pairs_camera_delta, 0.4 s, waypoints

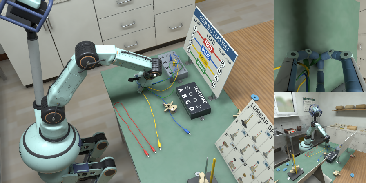R 15 -34 1784, -28 33 90, 26 -88 41, 8, tips 0 -13 132, 9 5 130, -11 7 132. Base. Camera 1322, -10 -66 -74

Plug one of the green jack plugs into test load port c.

position x=-2 y=-11 z=-12 rotation rx=+0.1 ry=+0.0 rz=+0.1 grip=-8 thumb thumb_x=+0 thumb_y=+11 thumb_z=-8 index index_x=-9 index_y=-5 index_z=-4 middle middle_x=+15 middle_y=-10 middle_z=-13 | base forward=+0 left=+0 turn_left=+0.0
